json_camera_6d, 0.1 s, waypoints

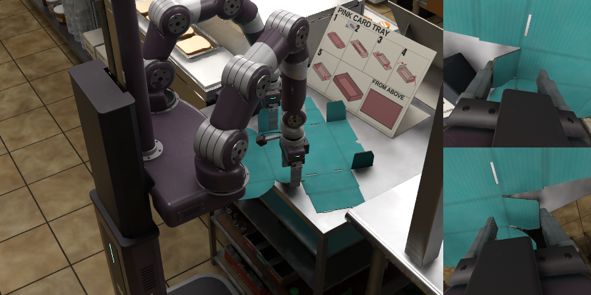R 203 74 1831, 4 75 66, 20 64 -74, 77. L 156 -96 2033, 6 79 61, 19 59 -79, 76. Base. Camera 1287, -4 -77 -64
{"right": {"position": [0.203, 0.074, 1.831], "rotation": [0.979, -0.161, 0.123, 0.199, 0.643, -0.740], "gripper": 0.077}, "left": {"position": [0.156, -0.096, 2.033], "rotation": [0.980, -0.161, 0.116, 0.190, 0.590, -0.785], "gripper": 0.076}, "base": [0.000, 0.000, 0.000]}

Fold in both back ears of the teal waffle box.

{"right": {"position": [0.203, 0.073, 1.831], "rotation": [0.979, -0.160, 0.125, 0.200, 0.652, -0.731], "gripper": 0.077}, "left": {"position": [0.156, -0.096, 2.032], "rotation": [0.980, -0.162, 0.116, 0.191, 0.588, -0.786], "gripper": 0.076}, "base": [0.000, 0.000, 0.000]}
